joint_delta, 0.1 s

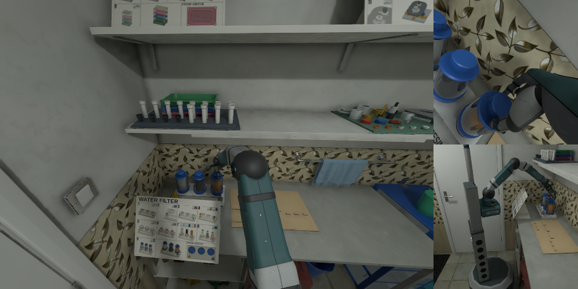R joints 5 40 86 17 0, 727 -48 204, 0 0 -100, 100 -10 0, 35, tips 13 13 125, 18 80 126, 6 45 69. Torso joints 731. Base. Camera 27 149 847, 83 -23 -50, -27 -96 0

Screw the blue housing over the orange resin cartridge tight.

R500500500500500489t478509499i520491500m500500499 B500500500
